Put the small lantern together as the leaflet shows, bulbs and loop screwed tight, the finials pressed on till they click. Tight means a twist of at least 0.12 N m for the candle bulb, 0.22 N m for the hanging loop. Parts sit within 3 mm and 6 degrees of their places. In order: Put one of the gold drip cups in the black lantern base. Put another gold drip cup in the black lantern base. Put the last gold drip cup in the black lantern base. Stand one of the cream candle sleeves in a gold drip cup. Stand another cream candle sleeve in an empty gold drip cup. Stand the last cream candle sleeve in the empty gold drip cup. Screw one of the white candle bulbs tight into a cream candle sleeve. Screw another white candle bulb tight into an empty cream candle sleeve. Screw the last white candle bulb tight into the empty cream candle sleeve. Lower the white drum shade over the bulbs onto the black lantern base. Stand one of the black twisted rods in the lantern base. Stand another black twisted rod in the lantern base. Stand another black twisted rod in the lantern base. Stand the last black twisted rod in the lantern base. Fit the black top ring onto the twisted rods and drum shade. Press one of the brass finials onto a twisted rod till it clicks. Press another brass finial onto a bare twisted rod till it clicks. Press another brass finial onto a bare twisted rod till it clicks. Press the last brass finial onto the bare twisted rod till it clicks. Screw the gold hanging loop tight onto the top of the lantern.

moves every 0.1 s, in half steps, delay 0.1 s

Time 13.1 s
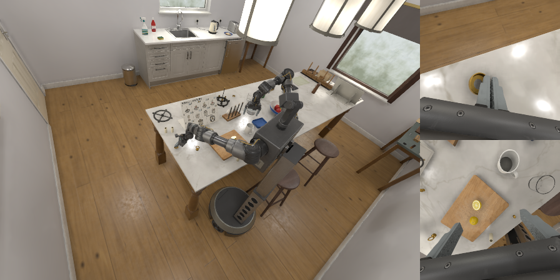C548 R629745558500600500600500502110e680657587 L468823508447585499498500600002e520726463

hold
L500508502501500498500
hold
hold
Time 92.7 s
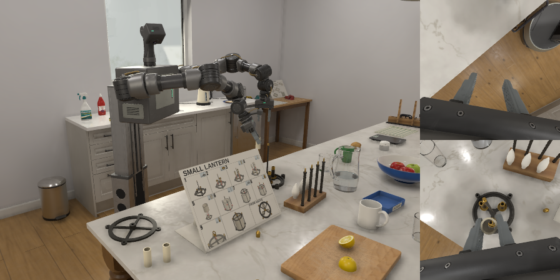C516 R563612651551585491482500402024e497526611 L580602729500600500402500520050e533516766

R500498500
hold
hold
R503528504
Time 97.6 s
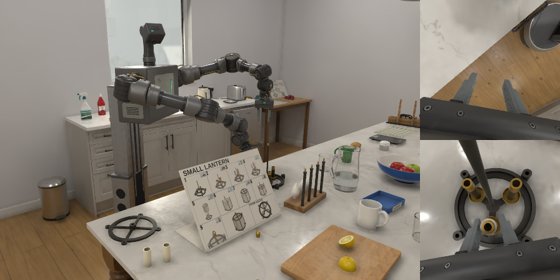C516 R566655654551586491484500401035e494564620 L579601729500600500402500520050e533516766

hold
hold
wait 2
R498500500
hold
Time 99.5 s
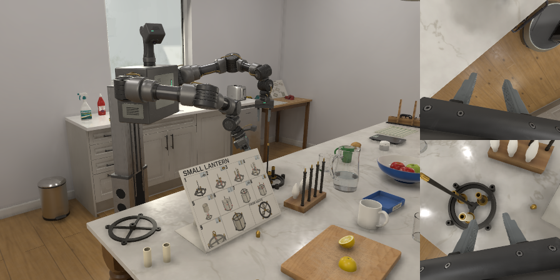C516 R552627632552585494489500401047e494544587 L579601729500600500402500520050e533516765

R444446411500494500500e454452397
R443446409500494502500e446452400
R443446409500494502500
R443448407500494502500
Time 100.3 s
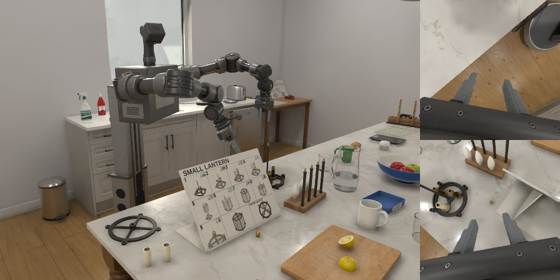C516 R530606596552585499497500400047e470526548 L579601729500600500402500520050e533516765

R441448407500494500500e391474426
R441454405500494502500e384482431
R441464405500494502500e379490437
R441472403500494500500
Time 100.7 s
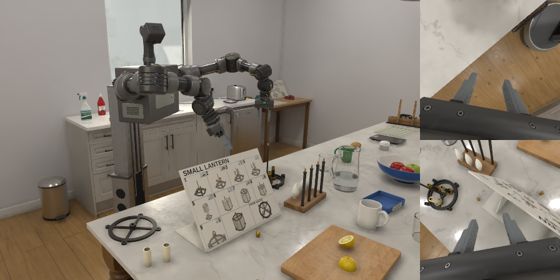C516 R518596578552585501501500400047e448522533 L579601729500600500402500520050e533516765

R438484401500494500500
R436492400500494500500
R438498399500494500500
R438500397500494500500
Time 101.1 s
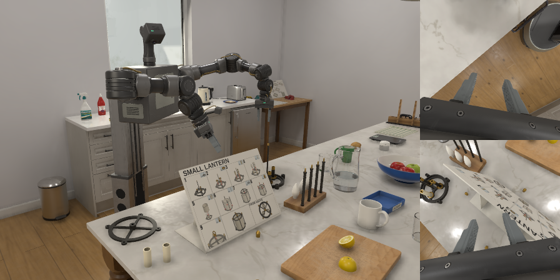C516 R506593559552585503505500400047e423524523 L579601729500600500402500520050e533516766

R438500399500494500500
R436500400500494500500
R438500401500494500500
R436500400498494500500
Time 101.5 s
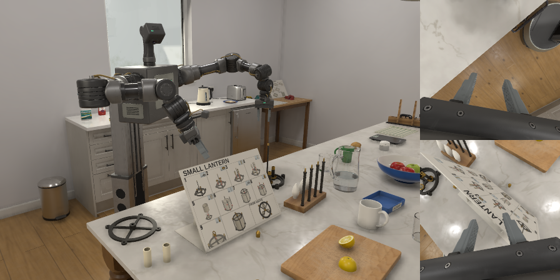C516 R493593539552585506510501400047e400531520 L579601729500600500402500520050e533516766

R436500400498494500500
R436500400500494500500
R438502399500494500500
R440504401500494500500
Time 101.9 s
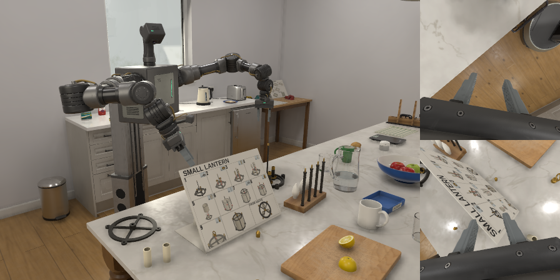C516 R481593519552585508514501401047e385535521 L579601729500600500402500520050e533516766

R443526409500494500500
R449552418
R456578429498496502500
R461590437498496500500
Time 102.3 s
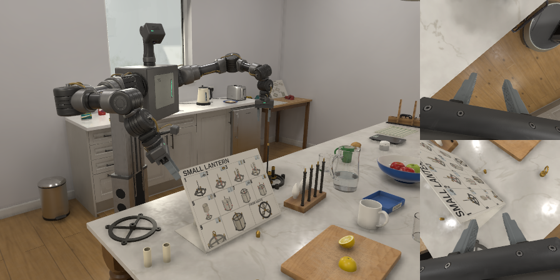C516 R470600501552585510518501402047e379538523 L579601729500600500402500520050e533516766

R464598444498496500500
R464600444
R466598444498498500500
R464598444500498500500
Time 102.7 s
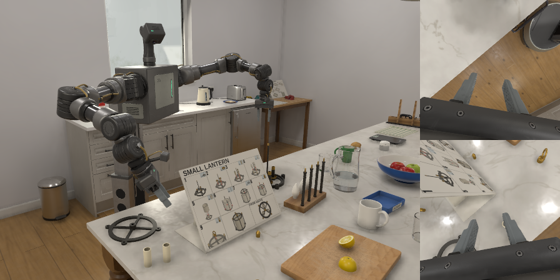C516 R463619490551585511520501402047e381539522 L579601729500600500402500520050e533516766

R467594446500496500500e550518493
R467592448e556522493
R474574457498498500500e548528496
R482554472
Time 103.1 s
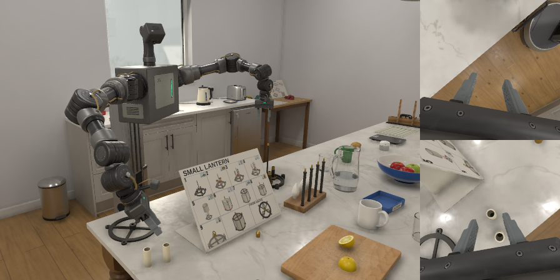C516 R456637479551585513523501403047e391543521 L579601729500600500402500520050e533516766

R492528487
R497510496500500498500
R500500500
hold
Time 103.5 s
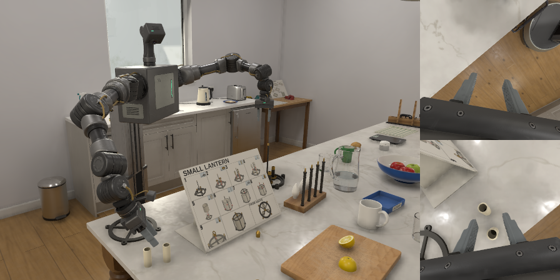C516 R454643476551585513523501403047e395547520 L579601729500600500402500520050e533516766

hold
hold
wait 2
R502500502
hold
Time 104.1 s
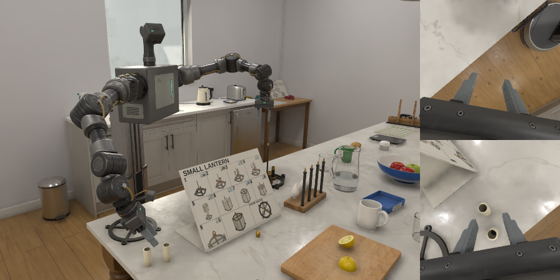C516 R454643476551585513523500403047e395547520 L579601729500600500402500520050e533516766

hold
hold
R482516500
R468534500498500502500
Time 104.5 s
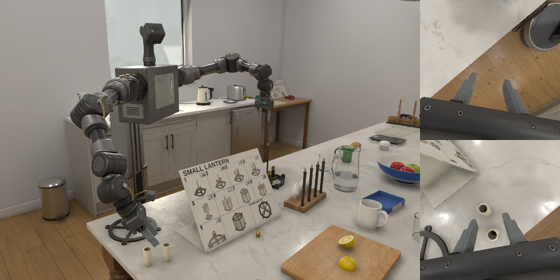C516 R455643477551585513523500403047e395547520 L579601729500600500402500520050e533516766

R467550498
R482556498
R492556499
R498548500
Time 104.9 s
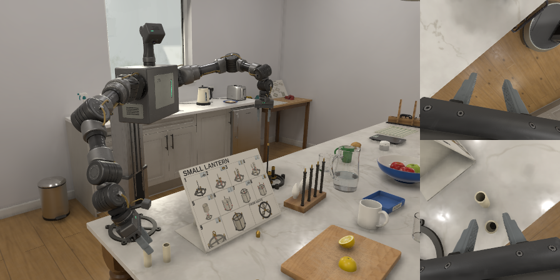C516 R450651476550586512523500403047e396552521 L579601729500600500402500520050e533516766

R500528502
hold
R498500500
hold
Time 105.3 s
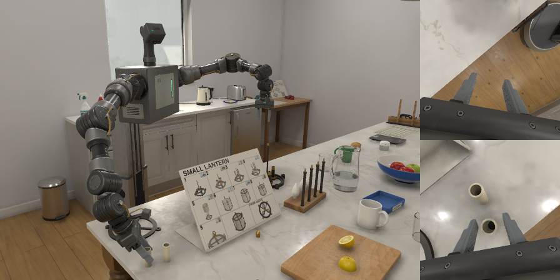C516 R450658476550586512523500403047e399557522 L580601729500600500402500520050e533516766

R498500500500500500460
R500500500500500500460
R500500500500500500460
R500500500500500500462
